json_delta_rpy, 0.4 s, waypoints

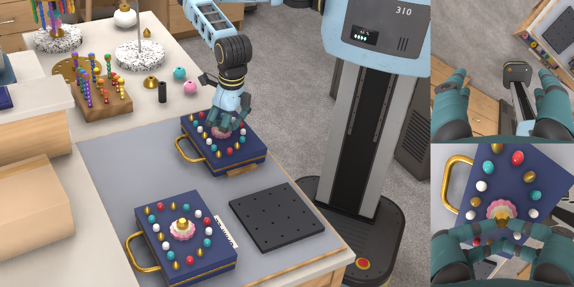R 410 -274 78, -1 0 -100, -98 19 1, 13, tips 19 -15 108, 19 15 109, -19 4 107, -19 -4 107. L 474 235 343, 0 0 -100, 0 -100 0, 112, tips 19 66 131, 19 -66 131, -19 -66 131, -19 66 131. Base. Camera 1408 128 920, -71 -31 -64, -42 90 3

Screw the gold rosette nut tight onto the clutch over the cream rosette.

{"right": {"position": {"x": 14.5, "y": -12.9, "z": -1.6}, "rotation": {"roll": 0.1, "pitch": 0.0, "yaw": -59.8}, "grip": 0.00, "thumb": {"thumb_x": 0.0, "thumb_y": 18.2, "thumb_z": -17.2}, "index": {"index_x": 0.0, "index_y": -25.8, "index_z": -30.6}, "middle": {"middle_x": 0.0, "middle_y": -21.9, "middle_z": -28.0}, "ring": {"ring_x": 0.0, "ring_y": 22.0, "ring_z": -27.0}}, "left": {"position": {"x": 0.0, "y": -0.6, "z": 0.2}}, "base": {"forward": 0.1, "left": -0.1, "turn_left": 0.0}}
